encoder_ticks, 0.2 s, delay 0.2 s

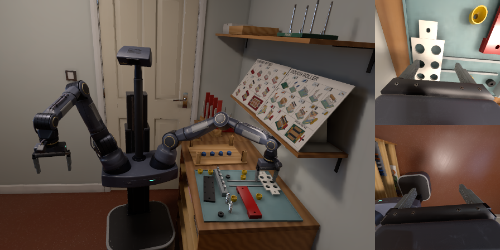R joints -15 1 -33 93 -19 80 -16, 364 -399 181, 0 0 -100, 0 -100 0, 110. L joints 55 43 29 44 -36 84 -47, 448 644 46, 0 0 -100, -21 -98 0, 92. Torso joints 407. Base. Camera 1354 -120 772, -89 28 -37, 28 96 7
1879,2059,1674,3104,1835,2964,1868,110,2676,2542,2379,2553,1640,3005,1512,92,407,0,0,2048

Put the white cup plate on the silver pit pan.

1879,2060,1674,3104,1835,2964,1868,110,2678,2588,2368,2452,1637,3035,1461,92,407,0,0,2048
